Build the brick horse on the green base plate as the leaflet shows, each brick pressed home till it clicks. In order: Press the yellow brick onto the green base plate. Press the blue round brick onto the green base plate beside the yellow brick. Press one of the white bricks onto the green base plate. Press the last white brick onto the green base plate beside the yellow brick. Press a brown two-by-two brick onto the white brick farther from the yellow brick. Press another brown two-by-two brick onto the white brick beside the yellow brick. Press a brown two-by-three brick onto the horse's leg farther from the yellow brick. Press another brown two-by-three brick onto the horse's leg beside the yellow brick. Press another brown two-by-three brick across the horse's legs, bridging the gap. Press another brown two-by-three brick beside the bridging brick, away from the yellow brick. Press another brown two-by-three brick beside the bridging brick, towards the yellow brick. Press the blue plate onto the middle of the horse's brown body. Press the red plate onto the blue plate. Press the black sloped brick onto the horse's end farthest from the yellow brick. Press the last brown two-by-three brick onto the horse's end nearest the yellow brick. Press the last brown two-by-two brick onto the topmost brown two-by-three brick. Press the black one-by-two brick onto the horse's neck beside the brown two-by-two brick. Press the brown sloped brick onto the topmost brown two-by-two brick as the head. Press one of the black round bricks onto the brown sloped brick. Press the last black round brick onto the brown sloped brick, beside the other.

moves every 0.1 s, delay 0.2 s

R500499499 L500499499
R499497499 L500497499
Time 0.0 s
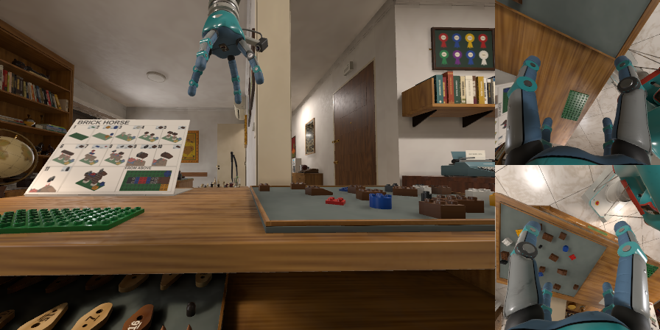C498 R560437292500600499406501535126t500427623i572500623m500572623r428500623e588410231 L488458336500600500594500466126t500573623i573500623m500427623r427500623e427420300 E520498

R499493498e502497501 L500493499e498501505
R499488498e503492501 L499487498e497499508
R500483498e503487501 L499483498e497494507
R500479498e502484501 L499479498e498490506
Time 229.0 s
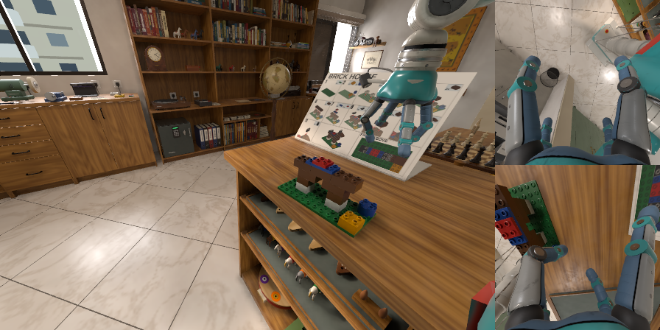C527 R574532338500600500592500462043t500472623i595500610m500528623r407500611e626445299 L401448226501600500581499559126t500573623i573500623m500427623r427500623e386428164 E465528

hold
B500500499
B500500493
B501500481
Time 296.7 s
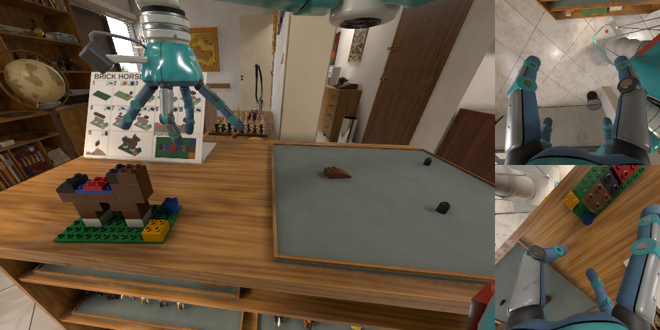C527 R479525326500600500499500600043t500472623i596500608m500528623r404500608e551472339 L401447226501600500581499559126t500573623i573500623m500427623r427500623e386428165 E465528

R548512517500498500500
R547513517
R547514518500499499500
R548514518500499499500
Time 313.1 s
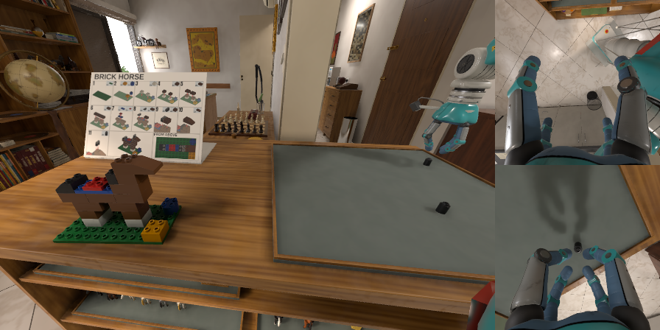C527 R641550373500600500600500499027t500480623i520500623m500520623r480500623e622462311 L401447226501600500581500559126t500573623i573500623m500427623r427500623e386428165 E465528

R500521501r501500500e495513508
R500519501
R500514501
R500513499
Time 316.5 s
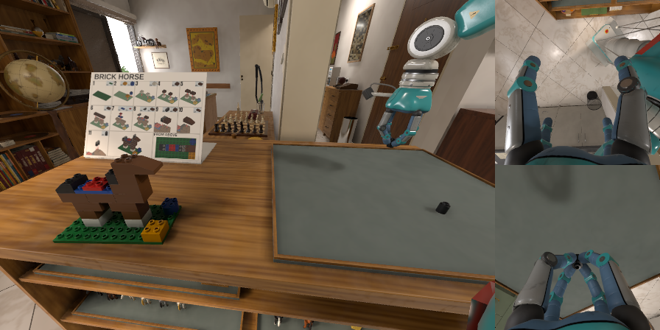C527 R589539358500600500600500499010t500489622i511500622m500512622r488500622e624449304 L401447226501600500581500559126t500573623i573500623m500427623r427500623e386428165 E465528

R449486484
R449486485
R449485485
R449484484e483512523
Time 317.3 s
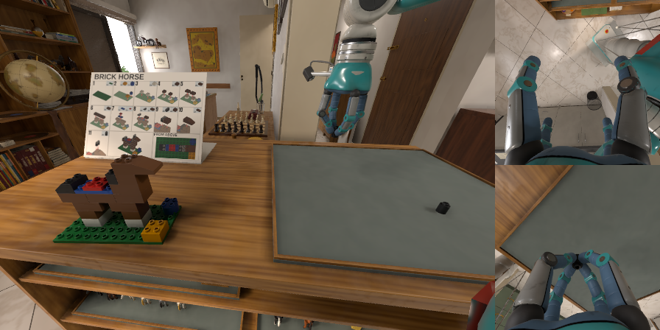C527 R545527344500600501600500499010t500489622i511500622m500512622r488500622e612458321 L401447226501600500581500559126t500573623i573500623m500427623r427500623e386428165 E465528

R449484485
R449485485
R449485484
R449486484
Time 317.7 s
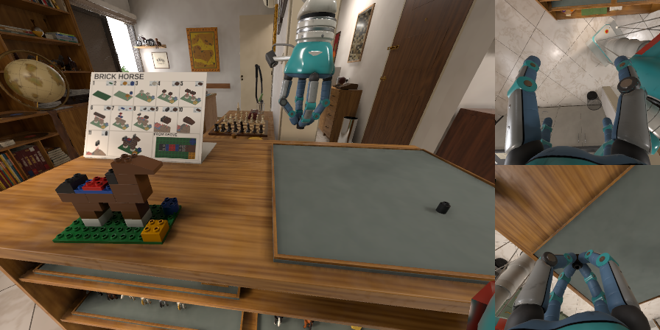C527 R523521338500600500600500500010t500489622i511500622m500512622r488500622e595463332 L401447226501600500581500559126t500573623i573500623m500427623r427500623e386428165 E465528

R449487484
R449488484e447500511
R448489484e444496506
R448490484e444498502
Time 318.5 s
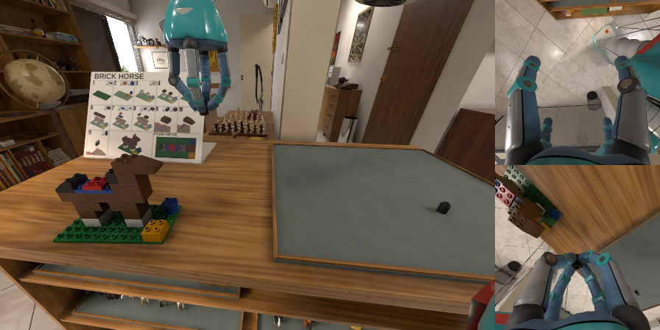C527 R477512324500600500600500500010t500489622i511500622m500512622r488500622e548465338 L401447226501600500581500559126t500573623i573500623m500427623r427500623e386428165 E465528

R451504485
R458509487
R469515490
R480518493
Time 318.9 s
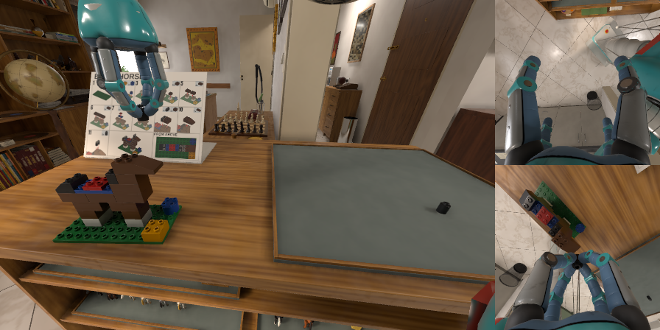C527 R456515318500600500600500499010t500489622i511500622m500512622r488500622e528466331 L401447226501600500581500559126t500573623i573500623m500427623r427500623e386428165 E465528

R491517497
R498512499
R501506500
R501502499
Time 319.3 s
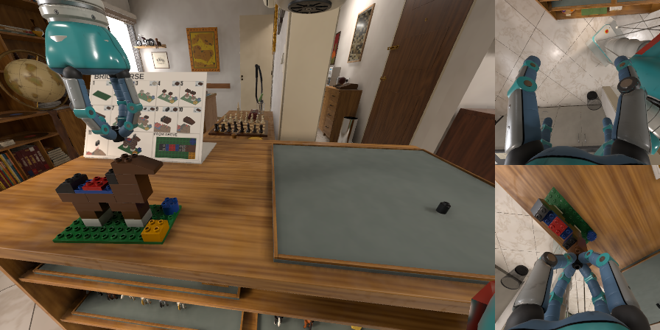C527 R451522316500600500600500500010t500489622i511500622m500512622r488500622e522470328 L401447226501600500581500559126t500573623i573500623m500427623r427500623e386428165 E465528

hold
hold
hold
R501499499
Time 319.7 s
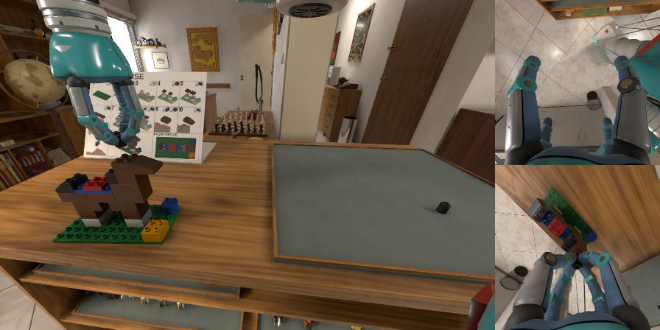C527 R451523316500600501600500500010t500489622i511500622m500512622r488500622e523470329 L401447226501600500581500559126t500573623i573500623m500427623r427500623e386428165 E465528

hold
hold
R500502499499500499500i479500486m499479486
R500505499499500498500
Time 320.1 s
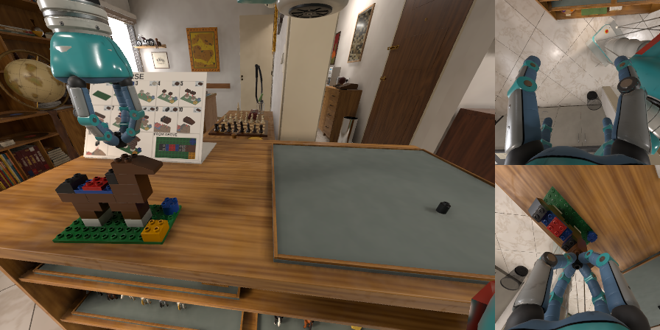C527 R451523316500600501600500500010t500489622i511500622m500512622r488500622e523470329 L401447226501600500581500559126t500573623i573500623m500427623r427500623e386428165 E465528

R500507499
R500507499
R501506499
R501503499
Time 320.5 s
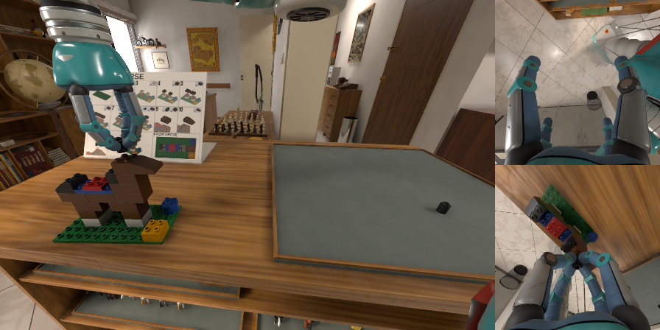C527 R451526316502600500600498500010t500489622i511500622m500512622r488500622e522472328 L401447226501600500581500559126t500573623i573500623m500427623r427500623e386428165 E465528

hold
hold
hold
Ri479500487m499479487
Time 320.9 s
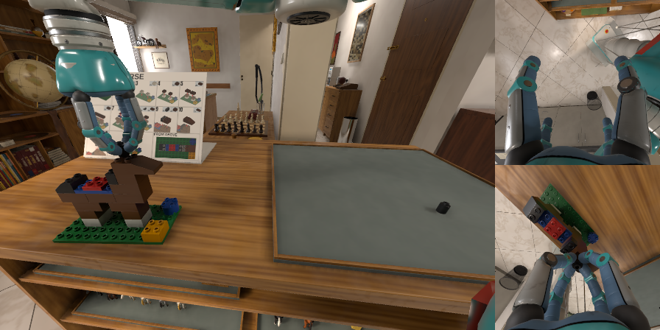C527 R451527316501600500600499500010t500489622i511500622m500512622r488500622e522472328 L401447226501600500581500559126t500573623i573500623m500427623r427500623e386428165 E465528

hold
hold
R501499499
R501498499m499479487
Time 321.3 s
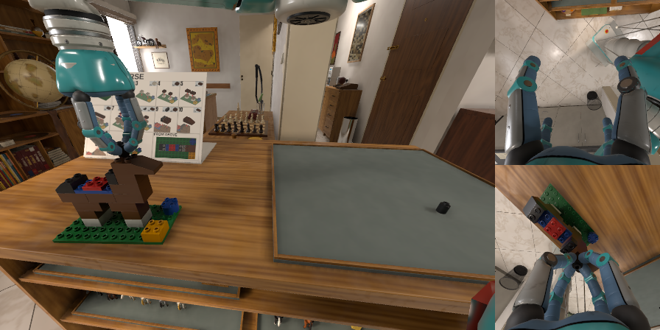C527 R451527316501600500600499500010t500489622i511500622m500512622r488500622e522472328 L401447226501600500581500559126t500573623i573500623m500427623r427500623e386428165 E465528

Rm499479487
Rm499479487
R501499499m499479487
R501500499m499479487
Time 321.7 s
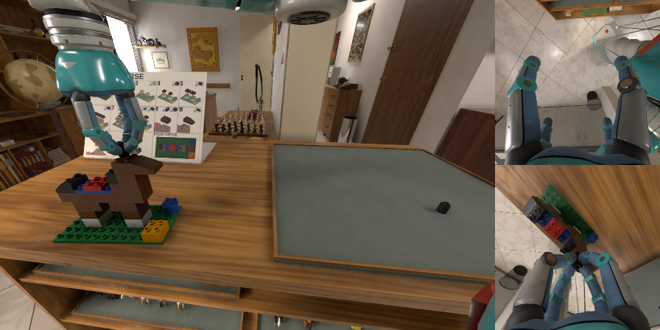C527 R451527316501600500600499500010t500489622i511500622m500512622r488500622e522472328 L401447226501600500581500559126t500573623i573500623m500427623r427500623e386428165 E465528

R501501500m499479487
R501503500m499479487
Rm499479487
R500503499m499479487
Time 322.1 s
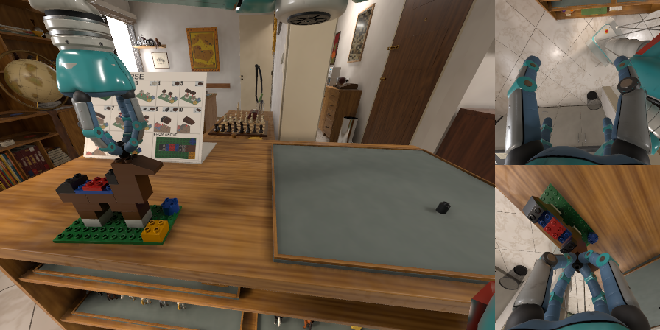C527 R451527316501600500600499500010t500489622i511500622m500512622r488500622e522472328 L401447226501600500581500559126t500573623i573500623m500427623r427500623e386428165 E465528

Rm499479487
R501502499m499479487
Rm499479487
Rm499479487
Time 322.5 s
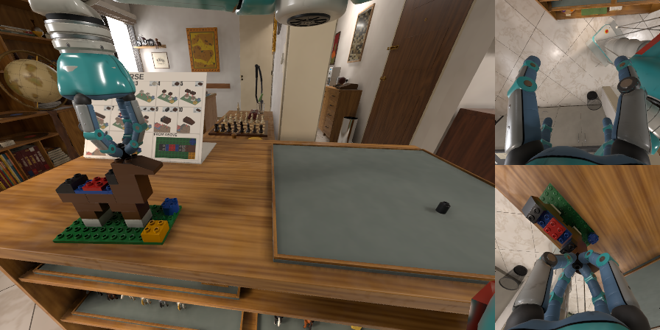C527 R451528316501600500600499500010t500489622i511500622m500512622r488500622e522473328 L401447226501600500581500559126t500573623i573500623m500427623r427500623e386428165 E465528

Rm499479487
Rm499479487
Rm499479487
Rm499479487
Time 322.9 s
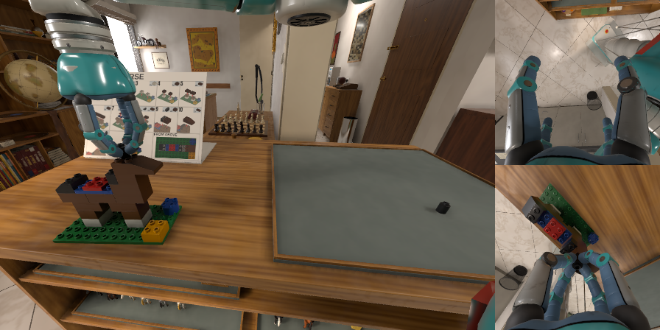C527 R451528316501600500600499500010t500489622i511500622m500512622r488500622e522473328 L401447226501600500581500559126t500573623i573500623m500427623r427500623e386428165 E465528

Rm498479487
Rm498479487
Rt500511494i484500491m499484491r518500490
Rt500504498i494500497m500494497r506500497
Rt500499500i501500500m500501500r499500500
Rt500498500i502500500m500502500r498500500
Rt500497500i503500500m500503500r497500500
Rt500496500i504500500m500504500r496500500
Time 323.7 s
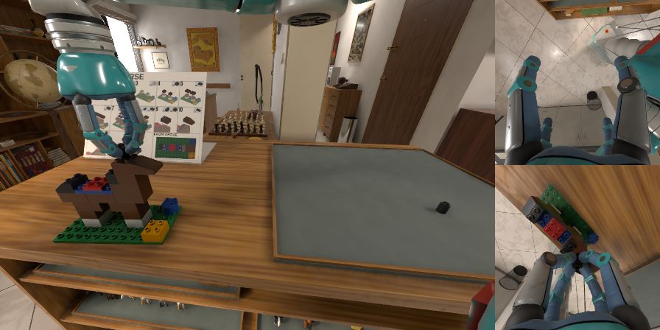C527 R451528316501600500600499500013t500487622i513500623m500513622r487500623e522473328 L401447226501600500581500559126t500573623i573500623m500427623r427500623e386428165 E465528

Rt500494500i507500500m500506500r494500500
R500499500i505500500m500508501r492500501
Rm500508501r492500501
Rt500499501m500507502r493500502
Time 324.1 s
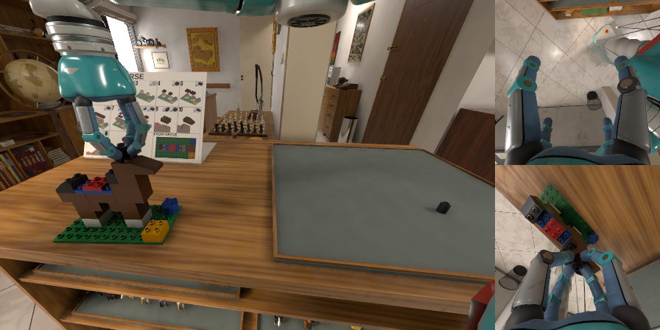C527 R451528316501600500600499500021t500482622i518500623m500516622r484500622e522473328 L401447226501600500581500559126t500573623i573500623m500427623r427500623e386428165 E465528

hold
R501495499m500504502r496500502
R501489499
R502479499m500499500r501500500
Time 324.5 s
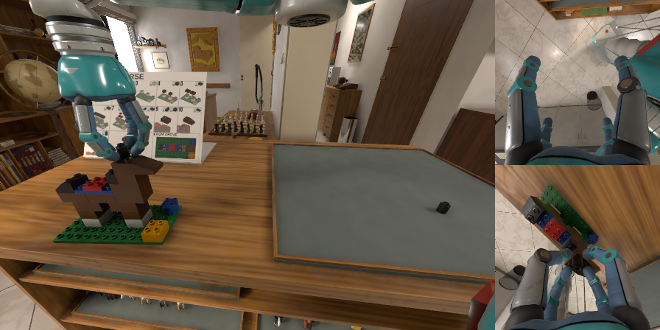C527 R451528316502600500600498500028t500480623i520500623m500522623r478500623e522473328 L401447226501600500581500559126t500573623i573500623m500427623r427500623e386428165 E465528

R507472498m500497500r503500500
R523472497m500496499r504500499
R540476497
R551485499
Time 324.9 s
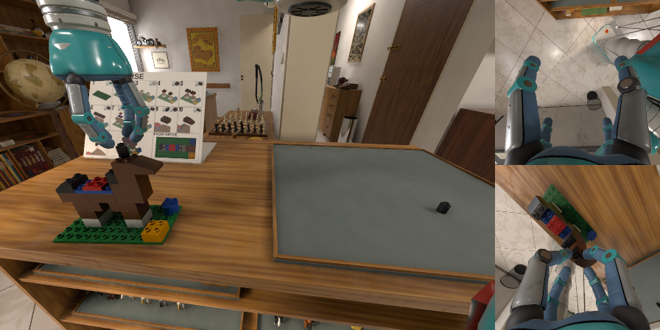C527 R452521316501600500600499500029t500480623i520500623m500523624r477500624e523469329 L401447226501600500581500559126t500573623i573500623m500427623r427500623e386428165 E465528

R554493502500500500500
R554499505
R553503508500500500500
R553507511
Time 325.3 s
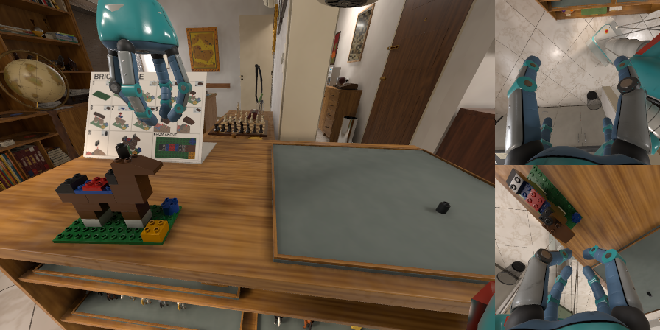C527 R475514316501600500600499500027t500480623i520500623m500520623r480500623e546466338 L401447226501600500581499559126t500573623i573500623m500427623r427500623e386428165 E465528

R552509513500500500500
R551510514
R550512515500500500500
R550514516
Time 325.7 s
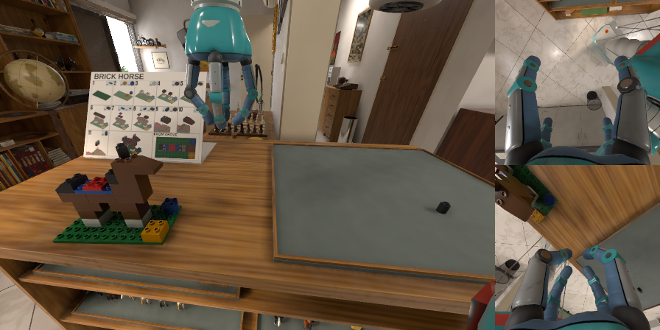C527 R497518321500600500600500500027t500480623i520500623m500520623r480500623e570467339 L401447226501600500581499559126t500573623i573500623m500427623r427500623e386428165 E465528

R549515516
R549515516
R549515515e547490478
R550516514
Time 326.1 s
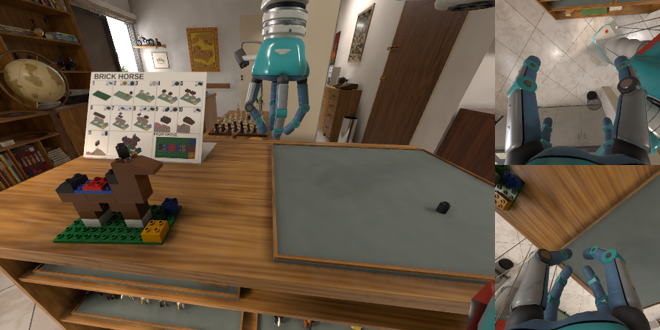C527 R518524328500600500600500499027t500480623i520500623m500520623r480500623e594466333 L401447226501600500581499559126t500573623i573500623m500427623r427500623e386428165 E465528

R550516512
R551515510
R551514508
R552514505
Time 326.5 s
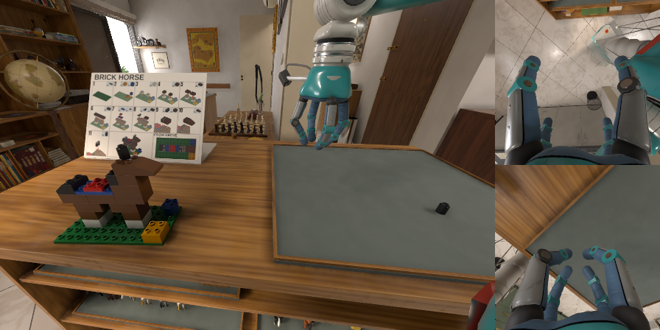C527 R540532334500600500600500499027t500480623i520500623m500520623r480500623e612461321 L401448226501600500581500559126t500573623i573500623m500427623r427500623e386428165 E465528

R552512502
R552510497
R552509493
R552507488
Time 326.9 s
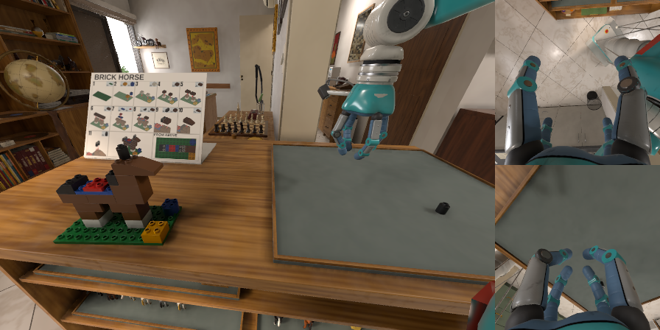C527 R563538336500600499600500499027t500480623i520500623m500520623r480500623e623451307 L401448226501600500581500559126t500573623i573500623m500427623r427500623e386428165 E465528

R551505484e509475464
R549504478e506477465
R545505475e503479468
R539509476
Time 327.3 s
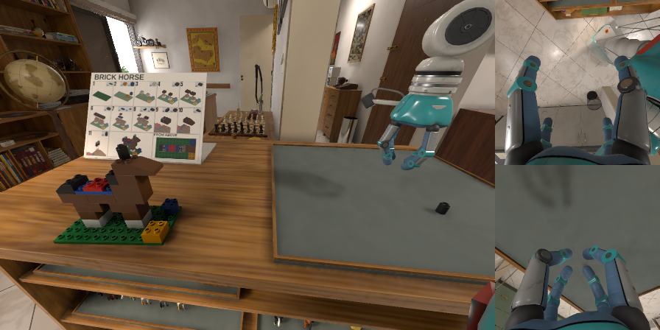C527 R585541330499600500600501499027t500480623i520500623m500520623r480500623e627439291 L401447226501600500581500559126t500573623i573500623m500427623r427500623e386428165 E465528

R530513479
R519514486
R510514492
R504510497
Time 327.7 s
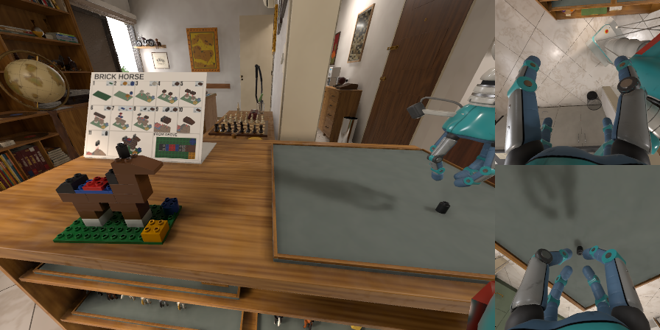C527 R600546321499600500600501499027t500480623i520500623m500520623r480500623e626434285 L401447226501600500581500559126t500573623i573500623m500427623r427500623e386428165 E465528

R501506499
hold
hold
hold
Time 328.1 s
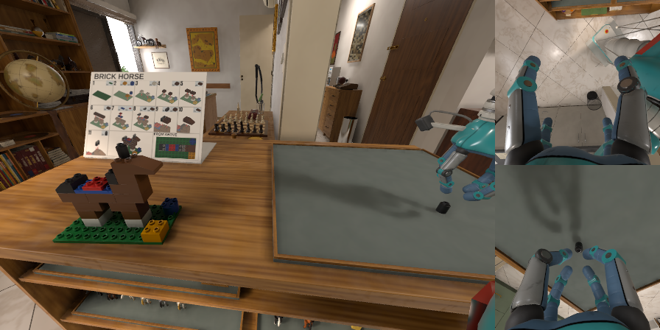C527 R602550319500600499600500499027t500480623i520500623m500520623r480500623e626436287 L401447226501600500581500559126t500573623i573500623m500427623r427500623e386428165 E465528

R500510502
R500520504
R500521503
R500516501
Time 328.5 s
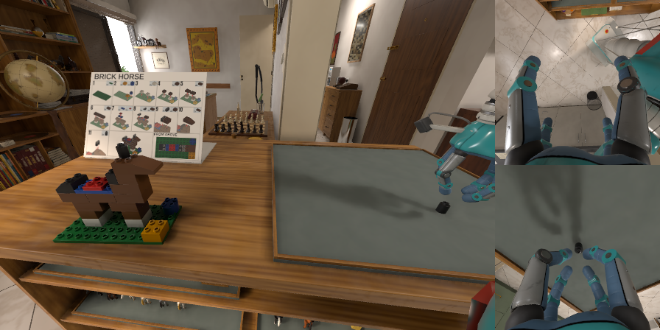C527 R602553320500600499600500499027t500480623i520500623m500520623r480500623e627439291 L401447226501600500581499559126t500573623i573500623m500427623r427500623e386428165 E465528

R500513500
R500511499
R501509499
R501506500
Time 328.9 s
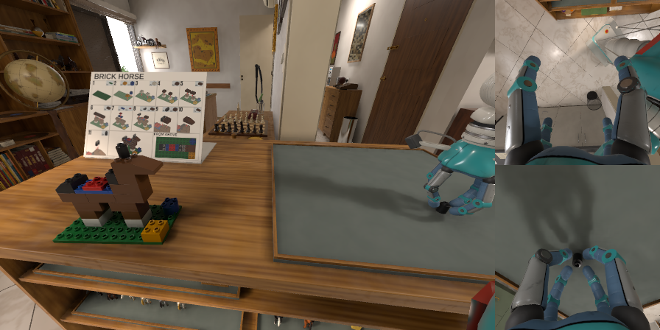C527 R602560321500600499600500499027t500480623i520500623m500520623r480500623e626444296 L401447226501600500581499559126t500573623i573500623m500427623r427500623e386428165 E465528

R500503500
hold
R500503500500500500500
Rm500499501
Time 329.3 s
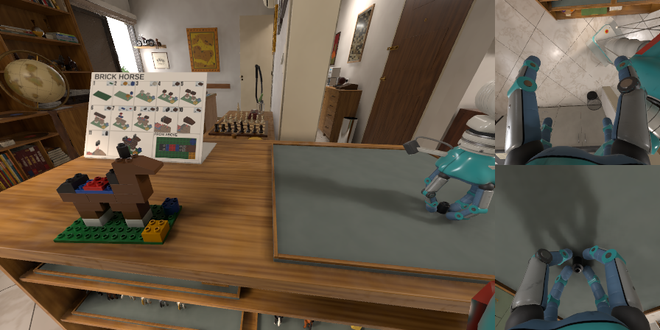C527 R602562321500600500600500499026t500481623i520500623m500520623r480500623e627444297 L401447226501600500581499559126t500573623i573500623m500427623r427500623e386428165 E465528

Rr500500501
R500502500t500504500i497500501m500497501r503500501
R500497500t500505500i496500500m500495500r504500500
R500493500t500505500r505500500
